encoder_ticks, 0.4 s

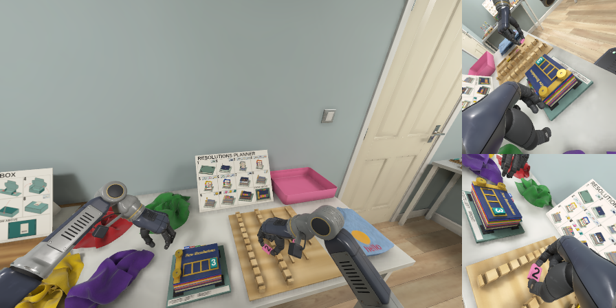R joints 69 43 -62 115 62 -87 -11, 442 -217 107, 3 8 -100, 82 57 7, 14, tips 15 27 124, 15 67 125, 6 44 64, -10 42 58, -22 41 52. L joints 35 74 -69 64 102 -91 -73, 533 150 107, 0 0 -100, 18 98 0, 34, tips 15 -22 124, 23 -71 126, 6 -71 125, -10 -40 66, -22 -39 59. Torso joints 482. Base. Head -12 24. Camera 124 -20 618, 89 -19 -41, -21 -98 0
2838,2539,1338,3353,2748,1060,1922,14,15,27,124,15,67,125,6,44,64,-10,42,58,-22,41,52,2450,2890,1259,2771,3210,1016,1213,34,15,-22,124,23,-71,126,6,-71,125,-10,-40,66,-22,-39,59,482,0,0,2048,1911,2322

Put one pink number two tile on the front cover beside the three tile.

2559,2495,1260,3447,2349,1033,2421,0,16,35,123,16,59,123,6,45,64,-10,41,58,-21,41,52,2450,2889,1258,2771,3209,1017,1211,34,15,-22,124,23,-71,126,6,-71,125,-10,-40,66,-21,-39,60,483,0,0,2048,1911,2321
